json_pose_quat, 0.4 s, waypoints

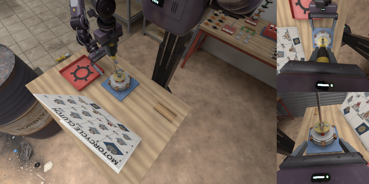R 341 -179 937, 0 84 -54, 100 0 0, 110. L 340 -118 1106, 0 0 -100, -100 8 0, 29. Base. Camera 611 255 1539, -38 -28 -88, -65 76 4
{"right": {"position": [0.341, -0.179, 0.937], "rotation": [0.339, -0.621, -0.620, -0.340], "gripper": 0.110}, "left": {"position": [0.340, -0.118, 1.106], "rotation": [0.000, -0.680, 0.733, -0.001], "gripper": 0.029}, "base": [0.000, 0.000, 0.000]}

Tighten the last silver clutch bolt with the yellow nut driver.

{"right": {"position": [0.340, -0.178, 0.937]}, "left": {"position": [0.338, -0.118, 1.107], "rotation": [-0.001, -0.331, 0.943, -0.001], "gripper": 0.000}}
